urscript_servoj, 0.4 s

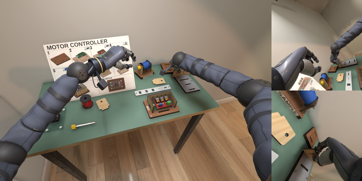R joints 70 44 -77 67 29 -59 24, 715 -438 58, 7 -57 -82, 100 6 4, 6, tips 16 36 124, 24 57 125, 7 57 125, -10 40 66, -21 39 60. L joints 53 17 -49 94 70 -29 -16, 597 -114 243, 35 -68 -64, -29 57 -77, 5, tips 15 -32 124, 15 -62 126, 6 -44 74, -10 -40 66, -21 -39 60. Torso joints 645. Base. Head -14 46. Camera 129 -19 559, 68 -16 -71, -23 -97 0
servoj([1.2168, 0.7758, -1.3436, 1.1736, 0.5123, -1.0226, 0.4193]) # right
rq_move(240) # right
set_thumb([0.016, 0.036, 0.124]) # right
set_index([0.024, 0.057, 0.125]) # right
set_middle([0.007, 0.057, 0.125]) # right
set_ring([-0.010, 0.040, 0.066]) # right
set_little([-0.021, 0.039, 0.060]) # right
servoj([0.9315, 0.3032, -0.8542, 1.6351, 1.2254, -0.5130, -0.2756]) # left
rq_move(241) # left
set_thumb([0.015, -0.032, 0.124]) # left
set_index([0.015, -0.062, 0.126]) # left
set_middle([0.006, -0.044, 0.074]) # left
set_ring([-0.010, -0.040, 0.066]) # left
set_little([-0.021, -0.039, 0.060]) # left
set_torso([0.645])
set_base([0.000, 0.000, 0.0000])
set_head([-0.2360, 0.7961])

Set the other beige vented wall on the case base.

rq_move(254) # right
set_thumb([0.016, 0.043, 0.122]) # right
set_index([0.024, 0.053, 0.125]) # right
set_middle([0.006, 0.053, 0.124]) # right
set_ring([-0.010, 0.040, 0.065]) # right
rq_move(240) # left
set_index([0.015, -0.061, 0.126]) # left
set_middle([0.006, -0.043, 0.074]) # left
set_ring([-0.010, -0.040, 0.067]) # left
